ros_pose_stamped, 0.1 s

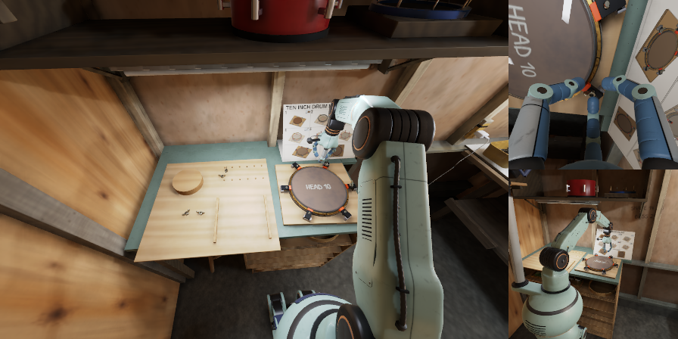R 599 -173 112, -1 0 -100, 91 -42 -1, 27, tips 0 -22 146, 19 11 146, -18 11 147. Base. Head -5 50. Camera 48 204 707, 64 -6 -77, -9 -100 0
pose: {position: {x: 0.5986, y: -0.1726, z: 0.1123}, orientation: {x: -0.843, y: -0.538, z: 0.002, w: 0.003}}
gripper: {position: 0.0272}
thumb: {thumb_x: 0.0000, thumb_y: -0.0216, thumb_z: 0.1465}
index: {index_x: 0.0190, index_y: 0.0109, index_z: 0.1463}
middle: {middle_x: -0.0183, middle_y: 0.0106, middle_z: 0.1470}
base: {forward: 0.0000, left: 0.0000, turn_left: 0.000}
head: {pan: -0.088, tilt: 0.872}

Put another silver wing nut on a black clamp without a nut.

pose: {position: {x: 0.5989, y: -0.1729, z: 0.1121}, orientation: {x: -0.843, y: -0.537, z: 0.002, w: 0.003}}
thumb: {thumb_x: 0.0000, thumb_y: -0.0209, thumb_z: 0.1465}
index: {index_x: 0.0185, index_y: 0.0108, index_z: 0.1467}
middle: {middle_x: -0.0185, middle_y: 0.0108, middle_z: 0.1468}
base: {forward: -0.0006, left: 0.0307, turn_left: 0.000}
head: {pan: -0.086, tilt: 0.872}
